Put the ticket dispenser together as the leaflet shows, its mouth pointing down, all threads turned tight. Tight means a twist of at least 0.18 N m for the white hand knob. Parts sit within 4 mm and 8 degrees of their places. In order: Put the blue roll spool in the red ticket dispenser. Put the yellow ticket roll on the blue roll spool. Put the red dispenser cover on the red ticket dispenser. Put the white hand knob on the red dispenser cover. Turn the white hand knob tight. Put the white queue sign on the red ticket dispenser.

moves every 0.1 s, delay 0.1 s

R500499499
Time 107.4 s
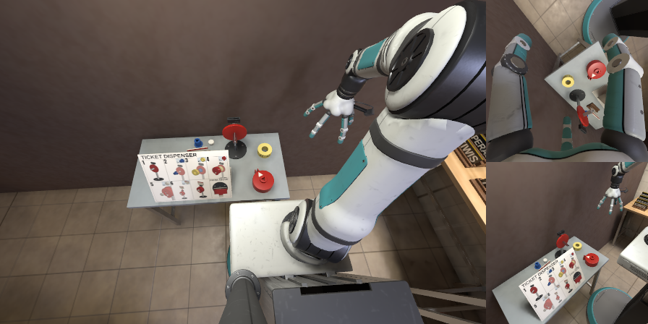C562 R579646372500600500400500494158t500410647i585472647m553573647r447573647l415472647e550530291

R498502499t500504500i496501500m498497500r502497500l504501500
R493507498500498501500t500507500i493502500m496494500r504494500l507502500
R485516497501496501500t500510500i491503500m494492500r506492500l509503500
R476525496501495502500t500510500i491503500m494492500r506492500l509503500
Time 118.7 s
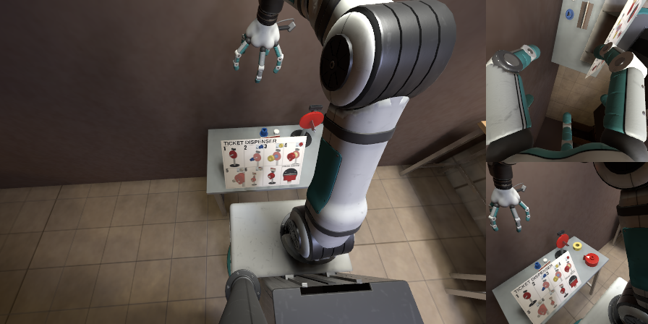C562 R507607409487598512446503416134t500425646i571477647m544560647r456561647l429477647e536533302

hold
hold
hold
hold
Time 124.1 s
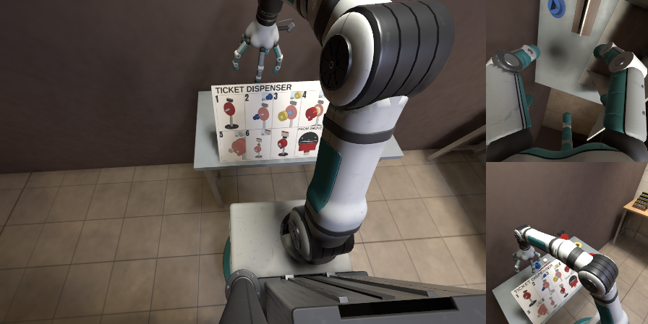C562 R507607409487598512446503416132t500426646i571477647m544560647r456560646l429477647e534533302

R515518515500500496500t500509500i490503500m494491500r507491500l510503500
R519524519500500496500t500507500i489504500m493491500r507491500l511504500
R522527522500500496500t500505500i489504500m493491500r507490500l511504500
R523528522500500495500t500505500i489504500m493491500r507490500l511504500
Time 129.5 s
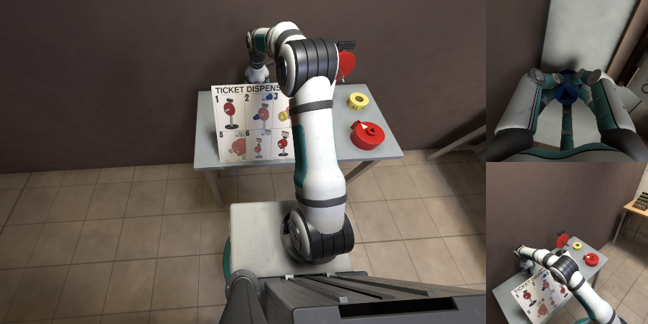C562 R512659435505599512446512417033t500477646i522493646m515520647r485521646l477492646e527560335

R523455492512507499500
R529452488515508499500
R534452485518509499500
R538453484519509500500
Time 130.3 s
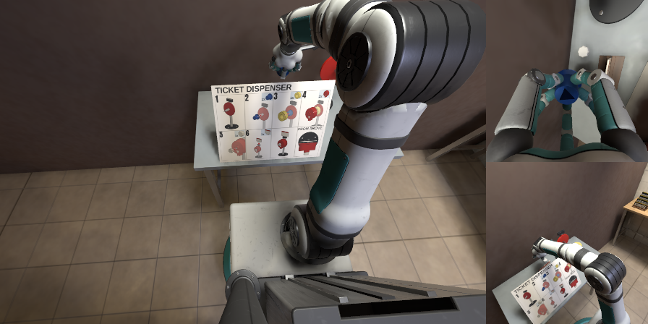C562 R540620425512582556429547447033t500477646i522493646m514520647r485521646l477492646e538532299

R545462481520507502500
R546464480521506502500
R547466480521506503500
R549469479521506503500
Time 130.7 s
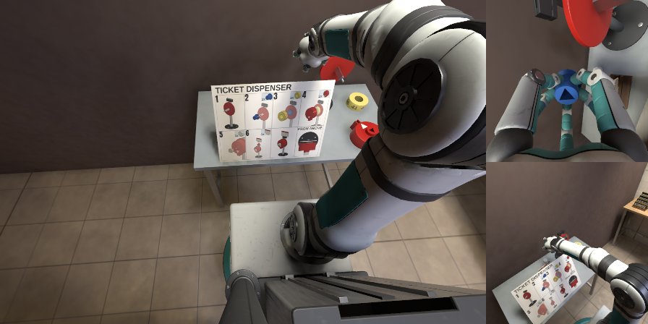C562 R562602417516559579422557473033t500477646i522493646m514520647r485521646l477492646e542526274

R551474478521505503500
R551483477520504504500
R550492475519502505500
R545505473517501508500
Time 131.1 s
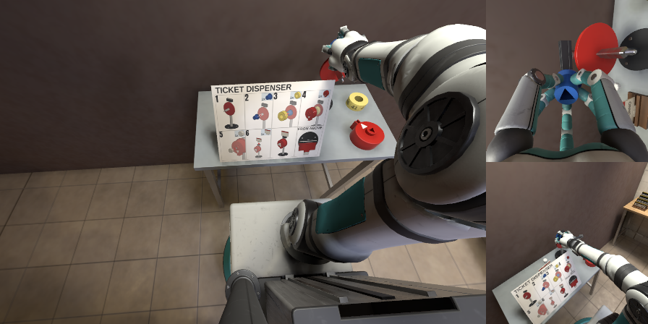C562 R580594409518537591418557493033t500477646i522493646m514520647r485521646l477492646e541526266

R537517471516500512500
R526528470515499516500
R517536471514499519500l528510482
R508542475513498523500
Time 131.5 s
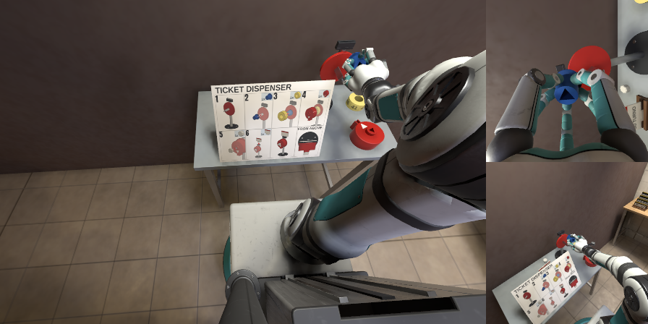C562 R594603397512519598408539503033t500477646i522493646m514520647r485521646l477492646e542526270

R501544480513497525500
R497538488512498523500
R495530495510499519500
R495519501507499512500
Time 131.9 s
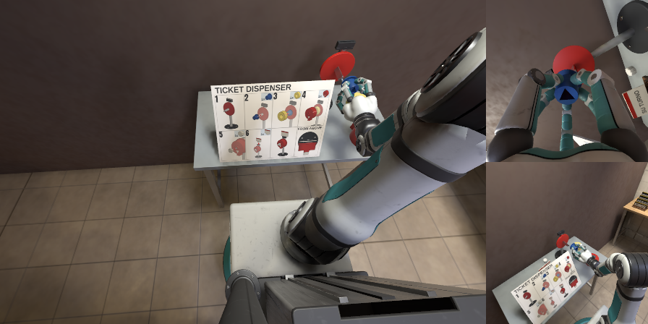C562 R594621389505502600400501505033t500477646i522493646m514520647r485521646l477493646e559531289

R496510504504499507500
R498503504
R499500502
hold
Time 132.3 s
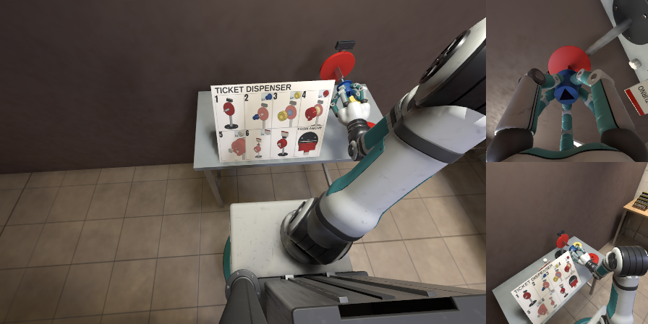C562 R593624391504499600400495504033t500477646i522493646m514520647r485521646l477493646e563533294

hold
R500500500
hold
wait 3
R500498501
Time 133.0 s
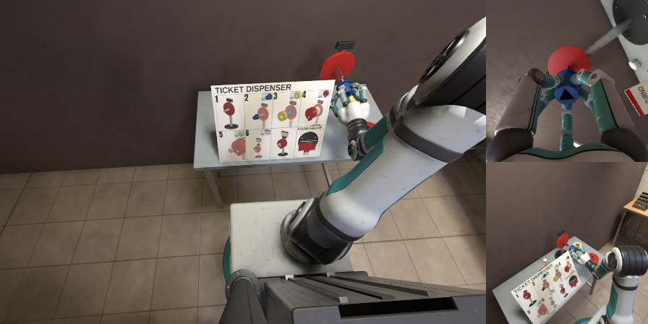C562 R593624391504499600400495504033t500477646i522493646m514520647r485521646l477493646e563533294

R499497504500499500500
R499496509
R499496512500499500500
R499497514
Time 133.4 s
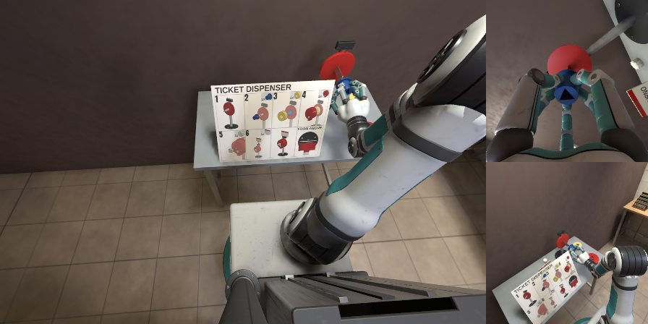C562 R593623394503499600400495503033t500477646i522493646m514520647r485521646l477493646e562533295

R499498513
R499498511
R499499509
R499499506
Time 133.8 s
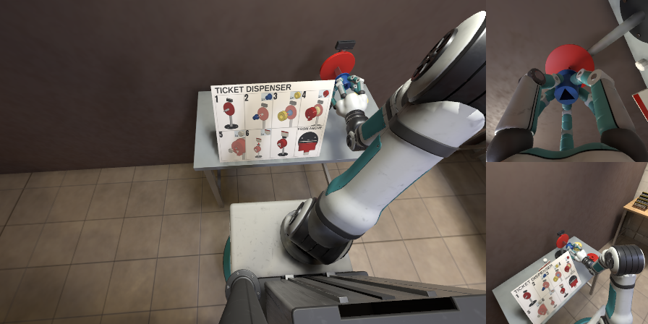C562 R592623400502499600400495502033t500477646i522493646m514520647r485521646l477493646e562534297

R500499503
R500499501
hold
hold
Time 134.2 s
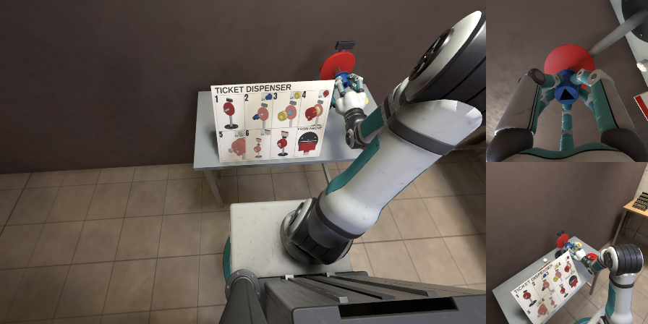C562 R592623402502499600400495502033t500477646i522493646m514520647r485521646l477493646e562534298

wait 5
R499499504
R499499510
R498499518
R498499523t500520489i474511483r518476483l528511482
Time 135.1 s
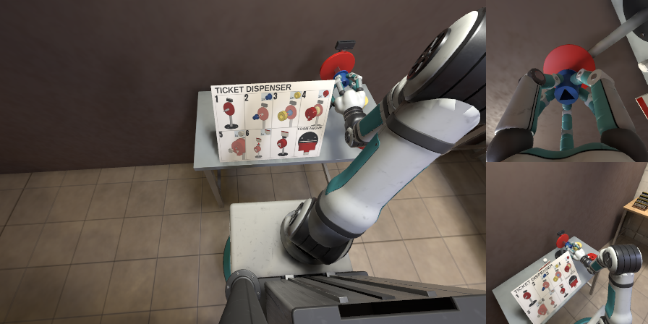C562 R592623404502499600400495502033t500477646i522493646m514520647r485521646l477493646e562535299

R498499523
R498499519
R499499511
R499499505
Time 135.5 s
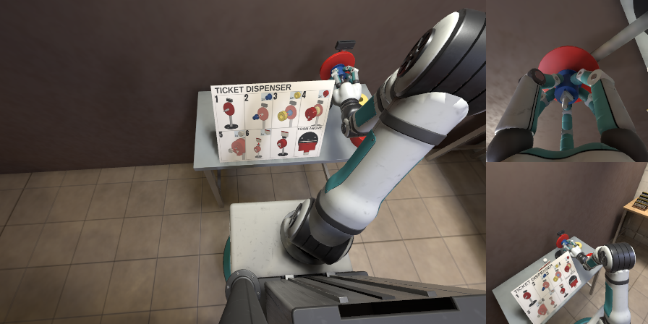C562 R591623413502499600400495502033t500477646i522493646m515520647r485521646l477493646e562537304

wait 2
Rt500511495i486506492m489487492r509487492l515506492
Rt500500499i499500500m500499500r500499500l501500500
Rt500499500i501500500m500501500r500501500l499500500
hold
R500499500500500501500t500500499m500500499r500501500
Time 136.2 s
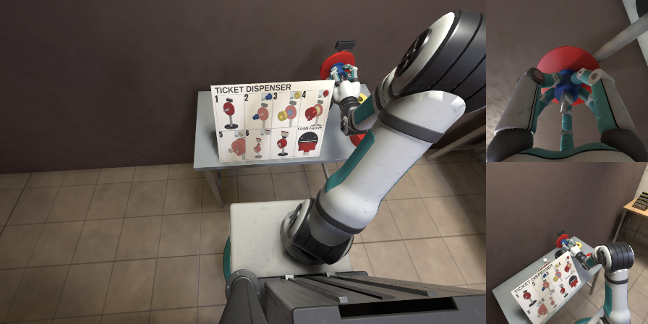C562 R591623415502499600400495502037t500475647i524492647m516521647r484522647l475492647e562537305

Ri501500500m500501500l500500499
Rt500495500i504499500m503504500r497504500l496499500
Rt500490500i509497500m505507500r494507500l492497500
R500499498500500499500t500488500i511497500m506509500r493509500l489496500
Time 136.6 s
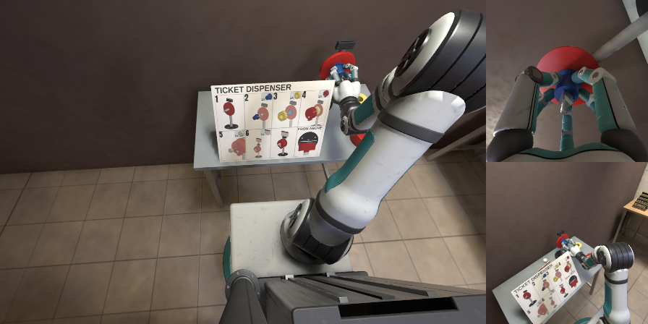C562 R591623415502499600400494502046t500470646i528491647m518525647r482526647l471491647e562537305

R500499496t500489500i511496500m506509500r493509500l489496500
R501499489t500490500i511497500m506509500r493509500l489496500
R503499483499501501500t500490500i511496500m507509500r493509500l490496500
R509499477497503503500t500489500i511496500m507509500r493509500l489496500
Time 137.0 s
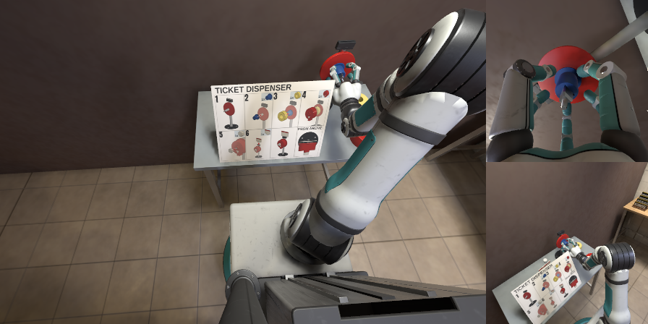C562 R591623412502500600400495502069t500457646i539487647m524534647r474535647l460487647e562537304

R515500473493506507500t500489500i511496500m507509500r493509500l489497500
R524502474489510511500t500489500i511496500m507509500r493509500l489497500
R531504479485514513500t500489500i511497500m507509500r493510500l489497500
R536507486482517512500t500489500i511497500m507510500r493510500l489496500
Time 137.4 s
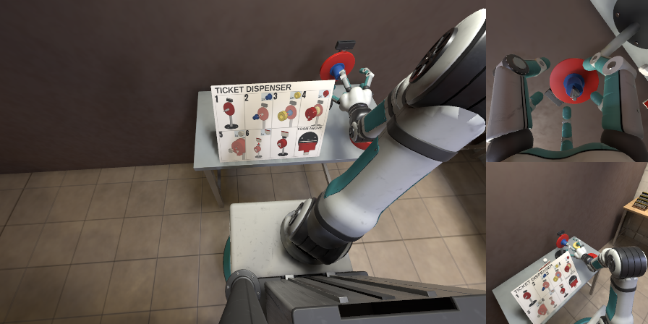C562 R600624402513513598403484515097t500444646i553483647m533545647r466546647l447483647e560532295

R537509494480518510500t500489500i512497500m507510500r493510500l489496500
R534512503479517508500t500492500i509497500l492497500
R531513510478515507500r498503500
R527514515478513506500
